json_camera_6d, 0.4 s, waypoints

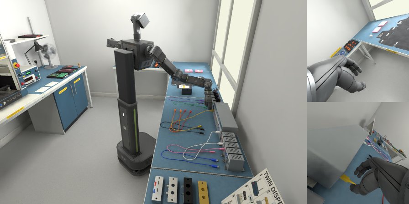R 500 50 1650, 11 89 45, -19 46 -87, 25, tips 12 20 105, 20 58 105, 5 58 105, -8 33 55, -18 32 49. L -120 -511 2264, 9 90 43, -35 43 -83, 25, tips 13 -21 105, 20 -59 106, 5 -59 105, -8 -33 55, -18 -32 50. Base. Camera 1698, -1 -89 -46
{"right": {"position": [0.500, 0.050, 1.650], "rotation": [0.975, -0.011, -0.223, -0.193, 0.462, -0.866], "gripper": 0.025, "thumb": [0.012, 0.020, 0.105], "index": [0.020, 0.058, 0.105], "middle": [0.005, 0.058, 0.105], "ring": [-0.008, 0.033, 0.055], "little": [-0.018, 0.032, 0.049]}, "left": {"position": [-0.120, -0.511, 2.264], "rotation": [0.933, 0.074, -0.353, -0.349, 0.435, -0.830], "gripper": 0.025, "thumb": [0.013, -0.021, 0.105], "index": [0.020, -0.059, 0.106], "middle": [0.005, -0.059, 0.105], "ring": [-0.008, -0.033, 0.055], "little": [-0.018, -0.032, 0.050]}, "base": [0.000, 0.000, 0.000]}

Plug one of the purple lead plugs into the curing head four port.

{"right": {"position": [0.455, 0.029, 1.628], "rotation": [0.992, -0.125, 0.024, 0.072, 0.392, -0.917], "gripper": 0.025, "thumb": [0.013, 0.020, 0.105], "index": [0.020, 0.059, 0.106], "middle": [0.005, 0.058, 0.105], "ring": [-0.009, 0.033, 0.055], "little": [-0.018, 0.033, 0.050]}, "left": {"position": [-0.120, -0.511, 2.264], "rotation": [0.932, 0.073, -0.354, -0.349, 0.435, -0.830], "gripper": 0.025, "thumb": [0.013, -0.021, 0.105], "index": [0.020, -0.059, 0.106], "middle": [0.005, -0.059, 0.105], "ring": [-0.008, -0.033, 0.055], "little": [-0.018, -0.032, 0.050]}, "base": [0.000, 0.000, 0.000]}
